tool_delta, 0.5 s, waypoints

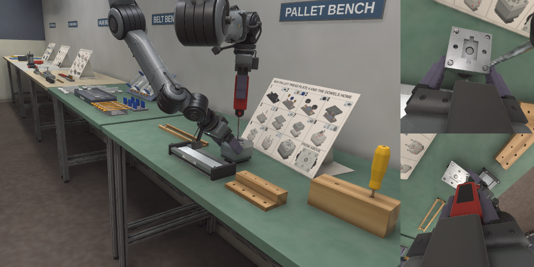R 135 159 984, 0 100 0, -12 0 -99, 46. L 113 343 1006, 57 71 42, 59 0 -81, 80. Base. Camera 408, 1 29 96, 100 -4 0

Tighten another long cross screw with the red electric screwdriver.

R499502515500500500490 L500500500500500500490
